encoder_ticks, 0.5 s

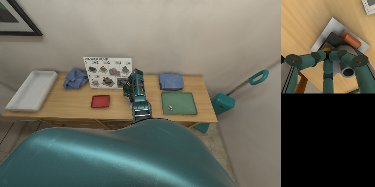R joints -30 33 58 38 -104 75, 444 282 118, 1 0 -100, 76 -65 0, 8, tips 0 -14 152, 10 6 151, -9 5 151. Torso joints 827. Base. Camera 88 26 885, 46 21 -86, 41 -91 0
1712,2428,2709,2484,869,2902,8,0,-14,152,10,6,151,-9,5,151,827,0,0,2048

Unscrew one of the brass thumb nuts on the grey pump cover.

1715,2327,2902,2483,1049,3281,11,0,-13,152,11,7,153,-11,7,153,827,0,0,2048
